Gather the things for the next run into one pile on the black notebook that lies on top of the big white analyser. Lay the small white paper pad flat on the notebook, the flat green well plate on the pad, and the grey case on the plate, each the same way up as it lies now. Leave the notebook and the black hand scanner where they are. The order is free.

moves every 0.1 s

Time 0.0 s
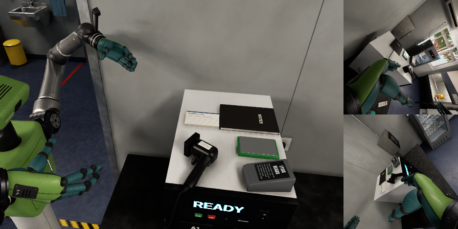C536 R448601352530521593586537464096t515488623i521606624m504606625r487607622l472604602e394660285 L454601471523512403409468474096t515512623i521394624m504394625r487393622l472396602e363636553

hold
hold
L498500498499501501500
L496500496
L494499494498502502500e497497499
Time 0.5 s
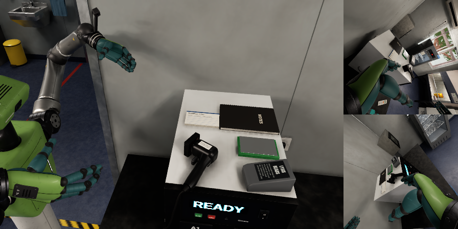C536 R448601352530521593586537464096t515488623i521606624m504606625r487607622l472604602e394660285 L453601470522511403409467476096t515512623i521394624m504394625r487393622l472396602e363636553

L491498491496504503500e495496498
L488498489495505504500e495496498
L486498488494505505500e494496498
L484497486493506506500e493496497
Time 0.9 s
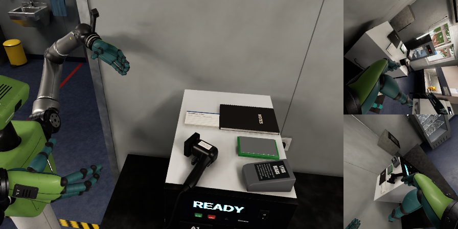C536 R448601352530521593586537464096t515488623i521606624m504606625r487607622l472604602e394660285 L447599465514504401410459485096t515512623i521394624m504394625r487393622l472396602e361634552

L482495484492507507500e493495497
L480494484492507508500e492495496
L478493484490508508500e490495496
L477492484489508509500e488495495
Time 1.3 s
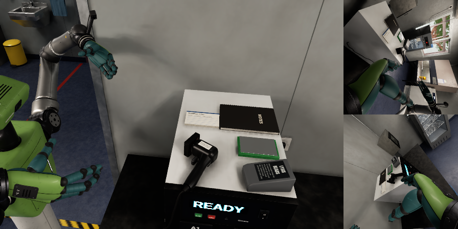C536 R448601352530521593586537464096t515488623i521606624m504606625r487607622l472604602e394660285 L438596457503491400415447502096t515512623i521394624m504394625r487393622l472396602e357632550

L477490485488508510500e487494495
L476488485486508511500e486495495
L476486487485508511500e486496494
L476485489485507512500e484496494
